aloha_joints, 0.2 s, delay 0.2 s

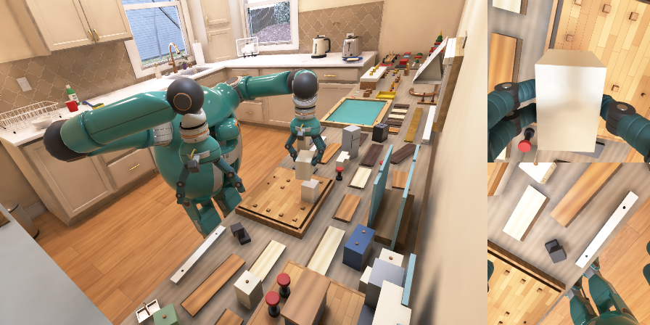R joints 110 94 -78 105 -67 101 -1, 401 -363 279, 0 0 -100, -79 -62 -1, 126, tips 0 -75 146, 12 74 147, -12 74 147. L joints 106 27 -65 70 -85 101 -102, 495 -27 209, -1 0 -100, -98 -20 1, 43, tips 0 30 145, 12 -30 147, -12 -30 146. Torso joints 476. Base. Camera 794 -684 639, -56 66 -51, 80 58 -13
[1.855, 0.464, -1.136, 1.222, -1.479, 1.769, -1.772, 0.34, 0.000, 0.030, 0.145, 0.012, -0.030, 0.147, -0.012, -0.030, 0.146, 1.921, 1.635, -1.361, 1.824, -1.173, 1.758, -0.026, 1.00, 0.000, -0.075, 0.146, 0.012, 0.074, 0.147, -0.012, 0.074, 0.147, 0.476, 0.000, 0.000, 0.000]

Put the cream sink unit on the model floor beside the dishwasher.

[1.794, 0.313, -1.197, 1.104, -1.560, 1.650, -1.983, 0.23, 0.000, 0.018, 0.142, 0.012, -0.021, 0.145, -0.012, -0.021, 0.144, 1.921, 1.635, -1.360, 1.825, -1.172, 1.758, -0.025, 1.00, 0.000, -0.075, 0.146, 0.012, 0.074, 0.147, -0.012, 0.074, 0.147, 0.475, 0.000, 0.000, 0.000]
